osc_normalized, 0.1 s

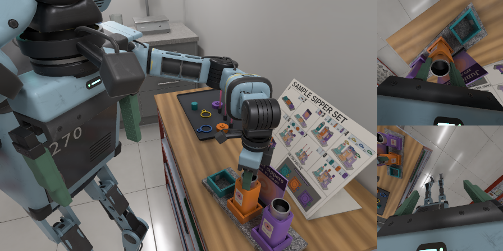R 396 -174 458, 0 0 -100, 0 -100 0, 110. L 517 158 160, 0 -1 -100, -5 100 -1, 43. Base. Camera 598 -313 658, -40 71 -57, 88 47 -2

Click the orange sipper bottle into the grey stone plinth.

[0.000, 0.000, 0.000, 0.000, 0.000, 0.000, -1.00, 0.000, 0.001, -0.006, 0.000, 0.000, 0.000, 0.40, 0.000, 0.000, 0.000]
